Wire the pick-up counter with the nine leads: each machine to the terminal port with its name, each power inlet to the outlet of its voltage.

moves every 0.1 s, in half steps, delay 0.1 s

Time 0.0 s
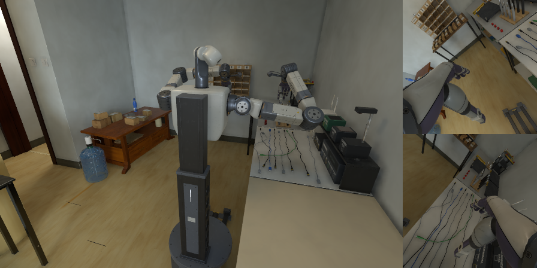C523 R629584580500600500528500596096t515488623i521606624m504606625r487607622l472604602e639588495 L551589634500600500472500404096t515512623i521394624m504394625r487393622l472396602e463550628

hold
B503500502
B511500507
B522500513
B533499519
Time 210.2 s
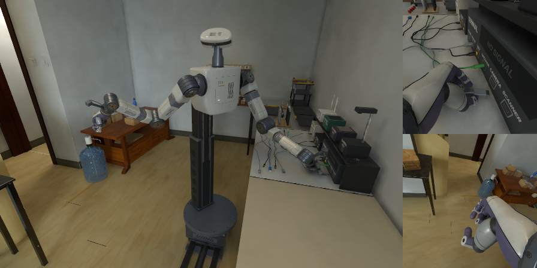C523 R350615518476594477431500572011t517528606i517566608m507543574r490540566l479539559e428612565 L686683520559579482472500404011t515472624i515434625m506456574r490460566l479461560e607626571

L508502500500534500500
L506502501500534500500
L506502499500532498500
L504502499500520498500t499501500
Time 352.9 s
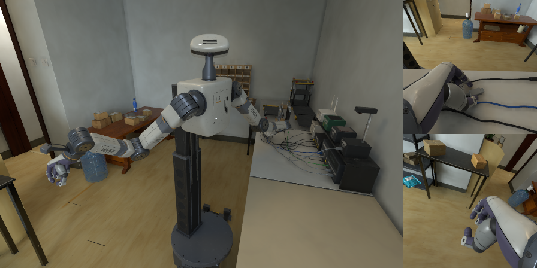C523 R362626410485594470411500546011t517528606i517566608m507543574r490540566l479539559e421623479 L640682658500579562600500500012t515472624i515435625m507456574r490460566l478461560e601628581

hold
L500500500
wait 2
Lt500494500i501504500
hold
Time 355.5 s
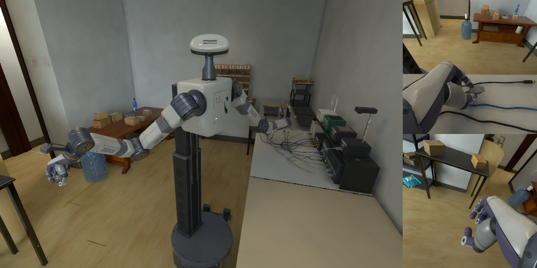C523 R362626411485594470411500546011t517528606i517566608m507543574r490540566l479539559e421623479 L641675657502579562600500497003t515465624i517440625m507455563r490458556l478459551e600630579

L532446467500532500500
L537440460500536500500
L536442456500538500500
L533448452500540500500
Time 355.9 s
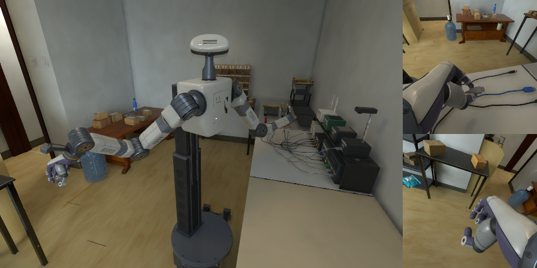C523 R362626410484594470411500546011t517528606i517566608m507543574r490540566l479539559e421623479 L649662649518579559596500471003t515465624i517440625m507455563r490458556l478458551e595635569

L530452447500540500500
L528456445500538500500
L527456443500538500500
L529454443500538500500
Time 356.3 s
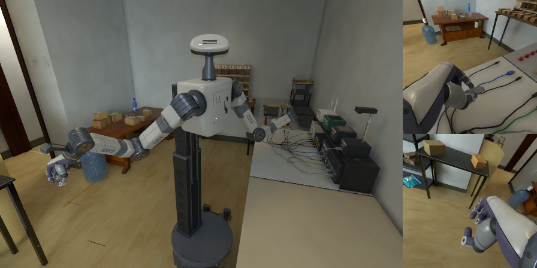C523 R362626410484594470411500546011t517528606i517566608m507543574r490540566l479539559e421623479 L655653638533579551584500446003t515465624i517440625m507455563r490458556l478458551e590639563

L527454443500538500500
L528456445500538500500
L528460445502538500500t505472488r500499499
L527466443500538500500
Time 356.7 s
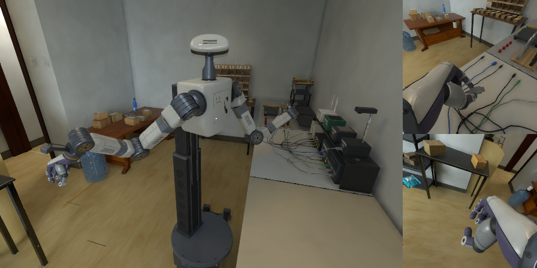C523 R362626410484594470411500546011t517528606i517566608m507543574r490540566l479539559e421623479 L662644626546579540566500425003t515465624i517440625m507455563r490458556l478458551e586641558

L525472442500538500500
L524480438500538500500
L524484438500538500500
L524484438500538498500e476510505
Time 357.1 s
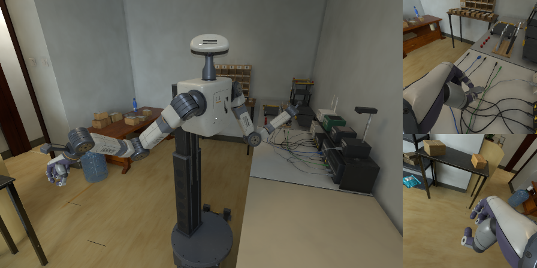C523 R362626410484594470411500546011t517528606i517566608m507543574r490540566l479539559e421623479 L666639614554579529547500412003t516466624i517440625m507455563r490457556l478458551e584642556

L524482438500538498500e476512533
L522484440500538500500e481510555
L524484438500538500500e487506546
L524484438498538500500e493502524
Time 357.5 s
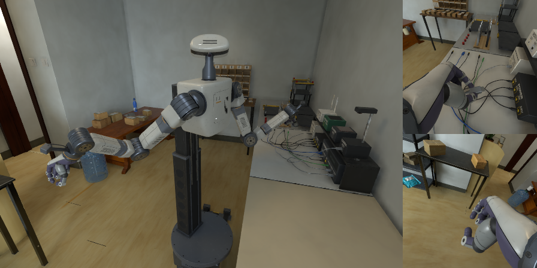C523 R362626410485594470411500546011t517528606i517566608m507543574r490540566l479539559e421623479 L671636601560579513522500402003t516465624i517440625m507455563r490457556l478458551e579644561

L526486436498538500500
L535488434500536500500
L545494430500532500500
L558500427500526500500
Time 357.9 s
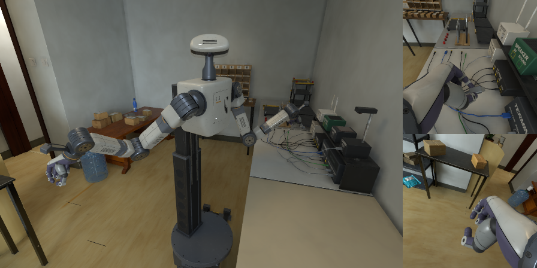C523 R362626410485594470411500546011t517528606i517566608m507543574r490540566l479539559e421623479 L678633587561579498496500400003t516465624i517440625m507455563r490457556l478458551e579645563

L568506423500522500500e535484483
L572508424500520500500e540480484
L571510428500518498500e541480481
L568512445498512498500e541478479
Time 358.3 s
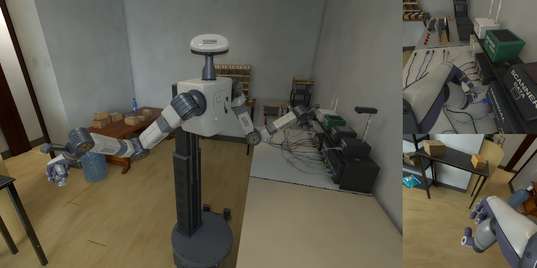C523 R362626410484594471411500546011t517528606i517566608m507543574r490540566l479539559e421623479 L692635571560579488480500402003t516465624i517440625m507455563r490457556l478458551e586641560

L564512462
L553508479500502500500
L542506485
L527504492
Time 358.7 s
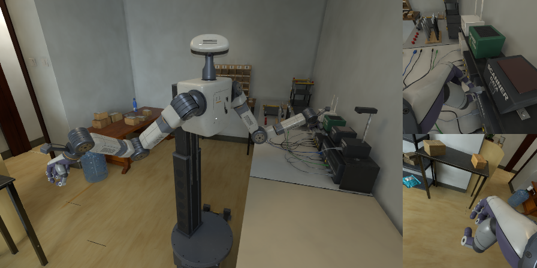C523 R362626410484594470411500546011t517528606i517566608m507543574r490540566l479539559e421623479 L705637563559579485476500403003t516465624i517440625m507455563r490457556l478458551e595636555

L515500495
L508500498
hold
hold
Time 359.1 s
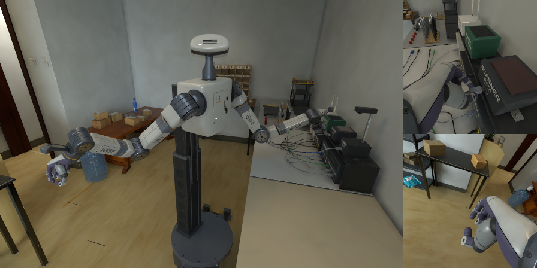C523 R362626410485594470411500546011t517528606i517566608m507543574r490540566l479539559e421623479 L707637563559579485476500403003t516465624i517440625m507455563r490457556l478458551e597634555

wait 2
L502502498
L504504497500498500500
L507502496
L508500498
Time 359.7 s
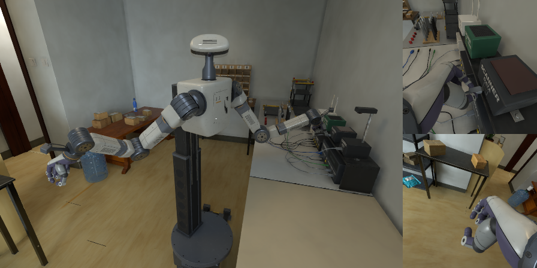C523 R362626410485594470411500546011t517528606i517566608m507543574r490540566l479539559e421623479 L708638562560579486477500403003t516465624i517440625m507455563r490457556l478458551e597634554

L508500498t505473488
L508500498
hold
hold
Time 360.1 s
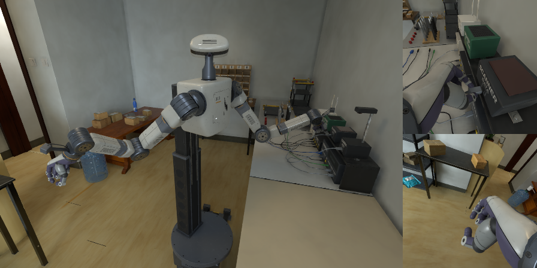C523 R362626410485594470411500546011t517528606i517566608m507543574r490540566l479539559e421623479 L709637562560579486477500403003t516465624i517440625m507455563r490457556l478458551e598633554

hold
hold
L505502497500498500500t506469486i505531484
L507502494500494500500t507468485
L509502494500492500500
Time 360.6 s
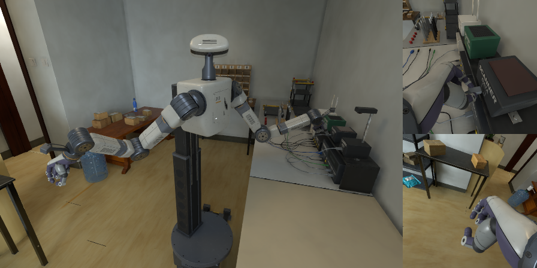C523 R362626410485594470411500546011t517528606i517566608m507543574r490540566l479539559e421623479 L709637562560579487479500402003t515465624i516440625m507455563r490457556l478458551e599633553

L511502494500492500500
L513504493500492500500
L513504493500492498500
L511508496
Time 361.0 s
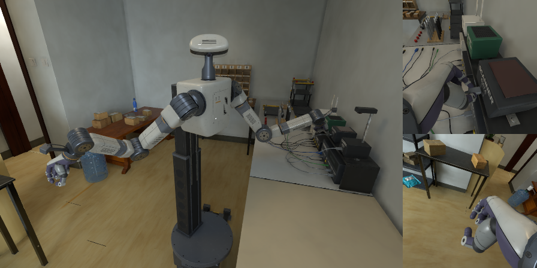C523 R361626410485594470411500546011t517528606i517566608m507543574r490540566l479539559e421623479 L710637562560579490484500401003t514465624i516440625m507455563r490457556l478458551e600632552

L511512496
L512508498
L512502498
L512498498
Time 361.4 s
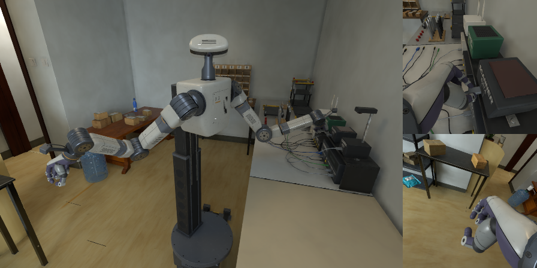C523 R361626410485594470411500546011t517528606i517566608m507543574r490540566l479539559e421623479 L710638562561579491486500401003t514465624i516440625m507455563r490457556l478458551e600632551

L511498496
L511502496
L511508496
L510512498
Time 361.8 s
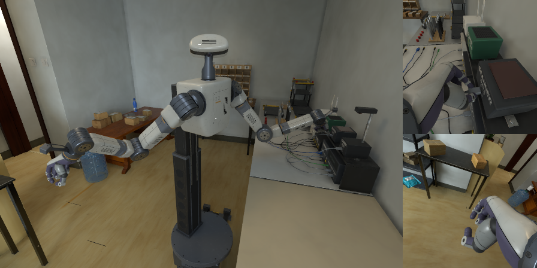C523 R361626410485594470411500546011t517528606i517566608m507543574r490540566l479539559e421623479 L710637561561579491486500401003t514465624i516440625m507455563r490457556l478458551e601631551

L509512496
L511508496
L511502496
L512500498t510468485
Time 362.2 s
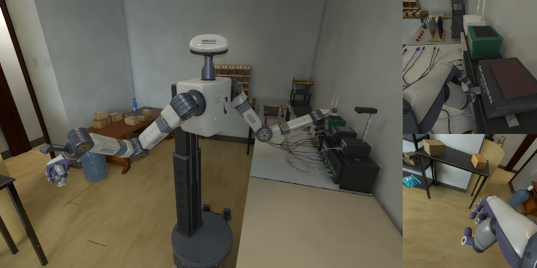C523 R361626410485594470411500546011t517528606i517566608m507543574r490540566l479539559e421623479 L710638561561579491486500401003t514465624i516440625m507455563r490457556l478458551e600631551

L512498498
L511502496
L509506496
hold
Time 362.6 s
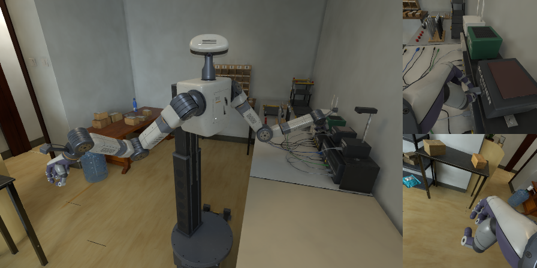C523 R361626410485594470411500546011t517528606i517566608m507543574r490540566l479539559e421623479 L710637561561579491485500401003t514465624i516440625m507455563r490457556l478458551e601631551

hold
L510506498
hold
hold
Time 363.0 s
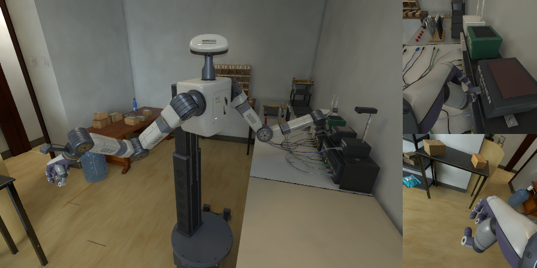C523 R361626410485594470411500546011t517528606i517566608m507543574r490540566l479539559e421623479 L710637561561579491485500401003t515465624i516440625m507455563r490457556l478458551e601631551

hold
hold
L510504500t509469486i506530485
L512504500t509470487i506529486
hold
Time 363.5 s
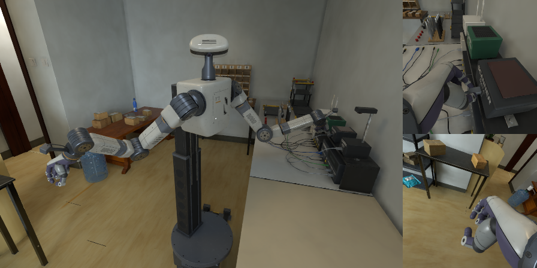C523 R361626410485594470411500546011t517528606i517566608m507543574r490540566l479539559e421623479 L711637561561579491485500401003t515465624i516440625m507455563r490457556l478458551e601631551

Lt509471487i506528486
L506502501500504500500
L501502504500508500500t509472488i505527487
L497500505500508500500
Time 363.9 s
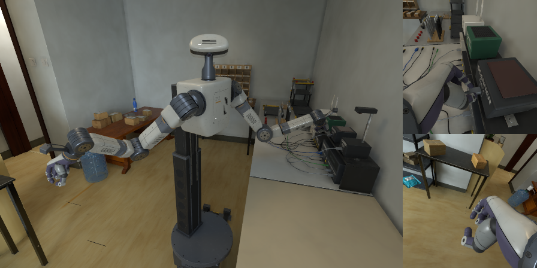C523 R362626410485594470411500546011t517528606i517566608m507543574r490540566l479539559e421623479 L710637561560579490484500401003t515466624i516440625m507455563r490457556l478458551e601631551

L493500506500508500500
hold
hold
hold
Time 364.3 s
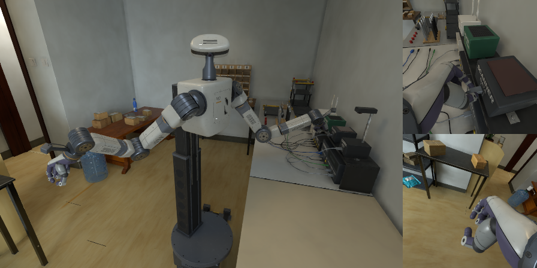C523 R362626410484594470411500546011t517528606i517566608m507543574r490540566l479539559e421623479 L710638562560579487479500402003t518466624i517440625m507455563r490457556l478458551e599633553

Lt502485495i501514495
Lt499500500i500501500
Lt500502500i500498500
Lt500504500i500496500
Lt500507500i500493500m500501503r500501502l500501501
Lt499506500i499493500m500501506r500502506l500500503
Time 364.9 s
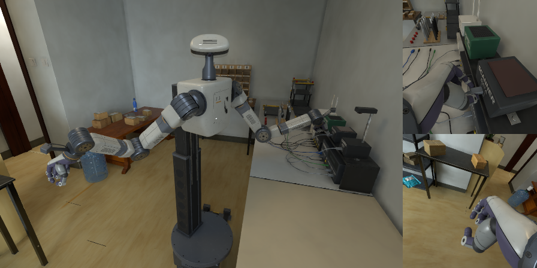C523 R362626410485594470411500546011t517528606i517566608m507543574r490540566l479539559e421623479 L709637562560579487479500402009t517470624i517437625m507455563r490457556l478458551e599633553

Lt498504500i498497500m500502507r500501504l501502505
Lt498501500m499501507r500503504l500501503
Lr500501505l501502504
hold
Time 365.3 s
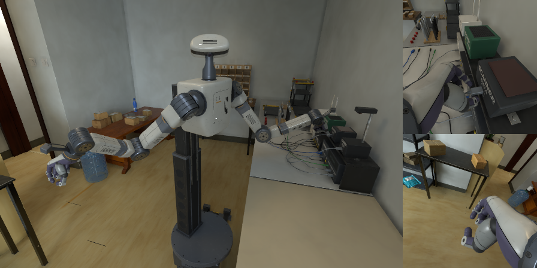C523 R362626410485594470411500546011t517528606i517566608m507543574r490540566l479539559e421623479 L709637562560579487479500402015t515475625i515432625m506457572r490460561l478460556e599633553

Lt500499500m500499502r500499503l501501503
hold
L498496500r500500501l500500501
L496490501
L489480504
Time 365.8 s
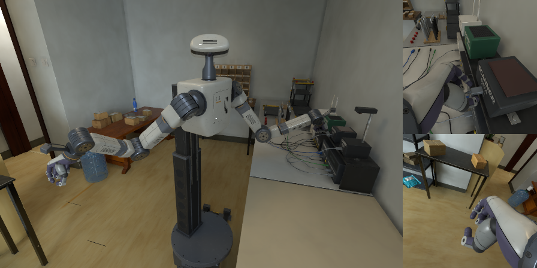C523 R362626410485594470411500546011t517528606i517566608m507543574r490540566l479539559e421623479 L709637562560579487479500402015t515474625i515432625m506456574r490460566l479461559e599633553

L475470507
L467468511e488510513
L466474511
L475484507
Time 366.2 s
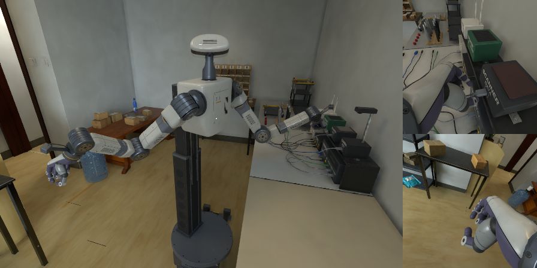C523 R362626410485594470411500546011t517528606i517566608m507543574r490540566l479539559e421623479 L705632563560579487479500402015t515474625i515432625m506456574r490460566l479461559e597634554

L488494502
hold
hold
hold
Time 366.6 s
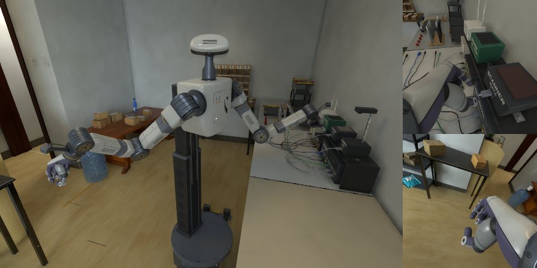C523 R362626410485594470411500546011t517528606i517566608m507543574r490540566l479539559e421623479 L702630564560579487479500402015t515474625i515432625m506456574r490460566l479461559e596635555

hold
B498506500
B495516500
L501502504 B491528500
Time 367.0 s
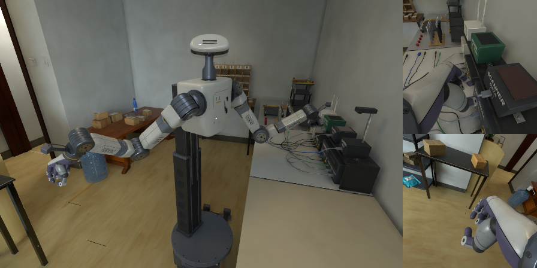C523 R362627412485594471411500546011t517528606i517566608m507543574r490540566l479539559e422623482 L702629566560579488479500402015t515474625i515432625m506456574r490460566l479461559e597635557

B487538501
B484547501
B482554501
B480560501
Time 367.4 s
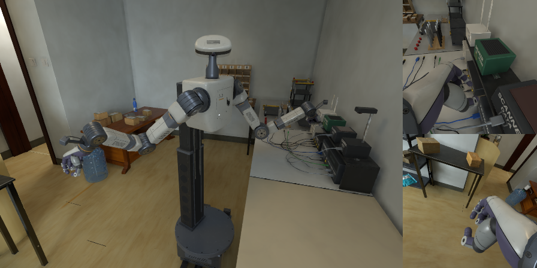C523 R368626429485594471411500546011t517528606i517566608m507543574r490540566l479539559e425623495 L707630583560579487479500402015t515474625i515432625m506456574r490460566l479461559e601635570

B479562501
B479563500
B480562500
B481559501
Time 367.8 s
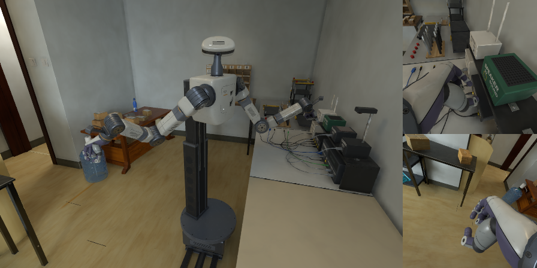C523 R376626456485594470411500546011t517528606i517566608m507543574r490540566l479539559e433623521 L715630611560579487480500402015t515474625i515432625m506456574r490460566l479461559e609635597

B482552501
B485543501
B489535500
B493524500
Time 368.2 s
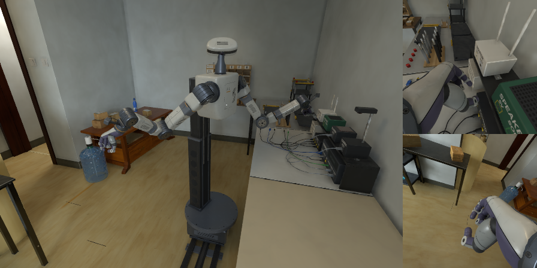C523 R383626479485594470411500546011t517528606i517566608m507543574r490540566l479539559e442623547 L722630635560579487480499402015t515474625i515432625m506456574r490460566l479461559e617635624

B495513500
hold
hold
hold
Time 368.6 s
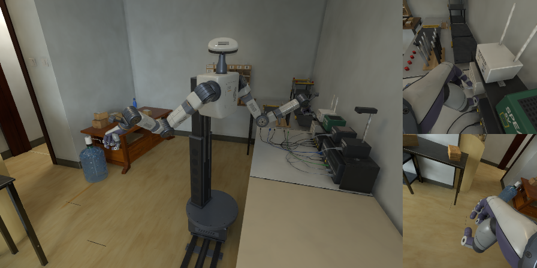C523 R384626482485594470411500546011t517528606i517566608m507543574r490540566l479539559e442623551 L723630638560579487480500402015t515474625i515432625m506456574r490460566l479461559e617635627

hold
hold
hold
hold
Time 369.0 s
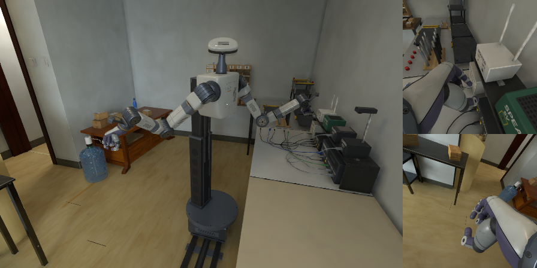C523 R384626482485594470411500546011t517528606i517566608m507543574r490540566l479539559e442623551 L723630638560579487480500402015t515474625i515432625m506456574r490460566l479461559e617635627

hold
hold
hold
hold
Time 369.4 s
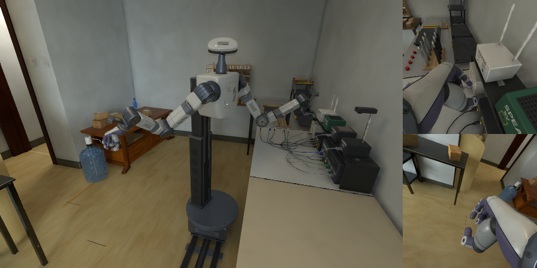C523 R384626481485594470411500546011t517528606i517566608m507543574r490540566l479539559e442623551 L723630637560579488480500402015t515474625i515432625m506456574r490460566l479461559e617635627

R500510500e500510500 L500510500e500510500
R500528500e500528500 L500526500e500528500
R500544500e500542500 L500544500e500542500
R500546500e500546500 L500548500e500546500
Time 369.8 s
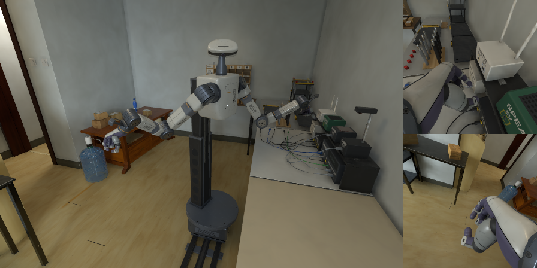C523 R384630481485594470411500546011t517528606i517566608m507543574r490540566l479539559e443625551 L723634637560579488480500402015t515474625i515432625m506456574r490460566l479461559e617637627

R500542500e500544498 L500542500e500544500
R500530500e498532498 L500530500e502532500
hold
hold
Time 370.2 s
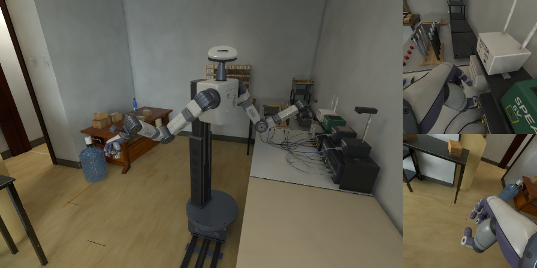C523 R384638481485594470411500546011t517528606i517566608m507543574r490540566l479539559e443634551 L723641637560579487480500402015t515474625i515432625m506456574r490460566l479461559e617646627

hold
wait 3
Lt500502501i500497501
Lt499512502i499486502
Lt499525501i499473501
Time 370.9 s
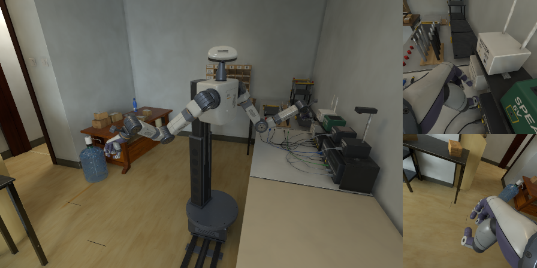C523 R384637481485594470411500546011t517528606i517566608m507543574r490540566l479539559e442634551 L723641637560579488480500402017t515475625i515430626m506456574r490460566l479461559e617646627

Lt500532498i500469497
Lt501526497i501477496
Lt501515497
hold
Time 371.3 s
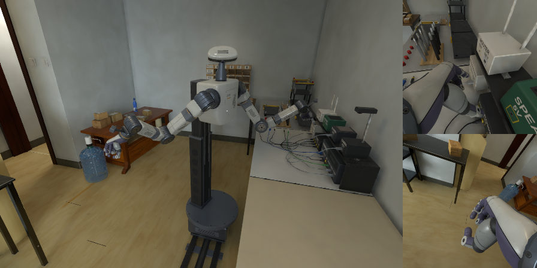C523 R384637481485594470411500546011t517528606i517566608m507543574r490540566l479539559e442634551 L723641637560579488480500402063t515506625i515400626m506456574r490460566l479461559e617646627

hold
L497506507500494502500t500496501i500502501
L493512516500486502500t500485501i500511502
L487522525501476504500t500485500i500511502
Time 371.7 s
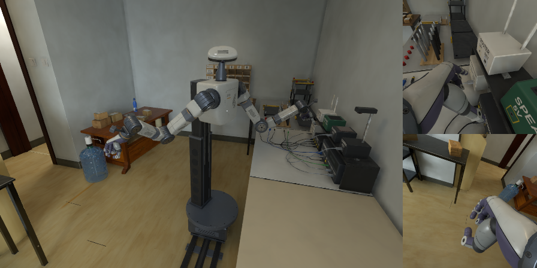C523 R384637481485594470411500546011t517528606i517566608m507543574r490540566l479539559e442634551 L723642638560579488481500402070t515511623i515395624m506456574r490460566l479461559e617646627

L484530534501468506500t500488496i500513497
L483534538500464508500t500491491i500510492
L484534540500462508500t500489484i500512485
L482536540500462508500t500490486i501511485
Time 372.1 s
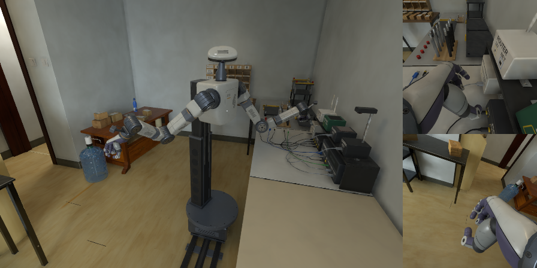C523 R384637481485594470411500546011t517528606i517566608m507543574r490540566l479539559e442634551 L720647645558581500501500400043t516493620i515413622m506456574r490460566l479461559e618646625

L482536542500462508500t500489491i501511490
L484534542499462506500t501490497i502510497
L484534542499460506500t501488499i501511500
L484534540497462507500t500500499i500501499
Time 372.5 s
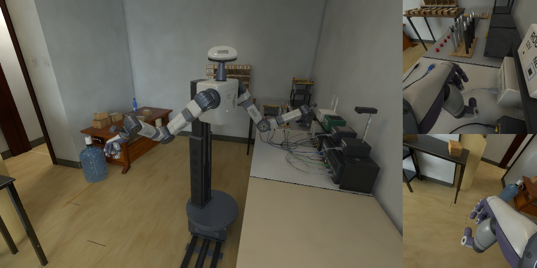C523 R384637481485594470411500546011t517528606i517566608m507543574r490540566l479539559e442634551 L716655654552584515528500404022t516479607i517427608m506456574r490460566l479461559e620644623

L484534542498462509500t501496498i501505497m500500498r500499498l500499498
L484534542495462507500t501497500i501503500m500500501r500500501l500500501
L484534542495464507500t500500499i501506499m500501500r499500500l501500500
L484534542495464507500t500494498i501511497m500500498r500500498l500500499
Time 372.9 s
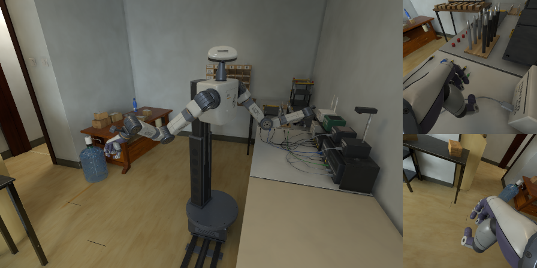C523 R384637481485594470411500546011t517528606i517566608m507543574r490540566l479539559e442634551 L712663664541587527556499417012t517472606i518434607m506456574r490460566l479461559e626639624

L484534542495462507500t500499500i499500500m500500501r500500501l500500501
L484534542495462505500t501494499i501503499m500500499r500500499l500500499
L485534544495462505500t500501502i499495503m500500502r500500502l500500501
L485534544495464505500
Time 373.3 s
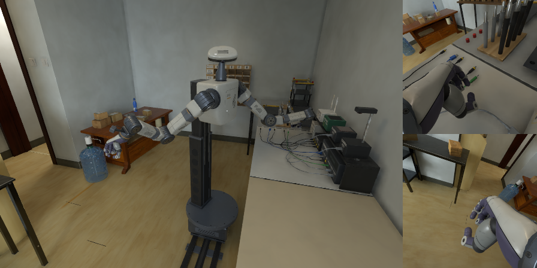C523 R384637481485594470411500546011t517528606i517566608m507543574r490540566l479539559e442634551 L708669672530590532573500432007t517470605i518438606m506457574r490460565l478461559e631634626

L484532540495464503500r500500501
L486526533495472503500
L490518522496480503500
L496510511498490500500
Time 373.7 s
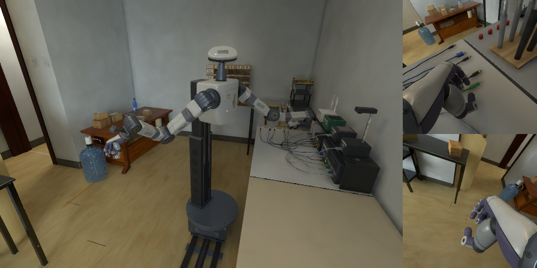C523 R384637481485594470411500546011t517528606i517566608m507543574r490540566l479539559e442634551 L705676681518592535588500453010t517471607i518435608m506457574r490460566l478461559e639625634

hold
hold
hold
L495508505498496500500
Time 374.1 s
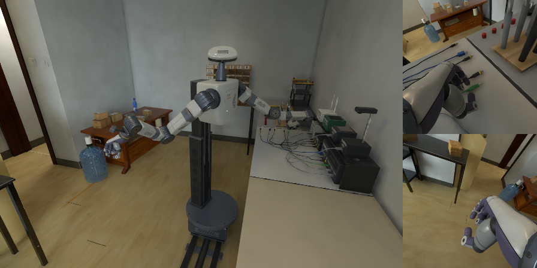C523 R384637481485594470411500546011t517528606i517566608m507543574r490540566l479539559e442634551 L704677681518592535590500456010t517471607i518435608m506457574r490460566l478461559e640624634

L490518512498494500500
L484528520500490502500
L482534520500488502500
L485532515500490500500
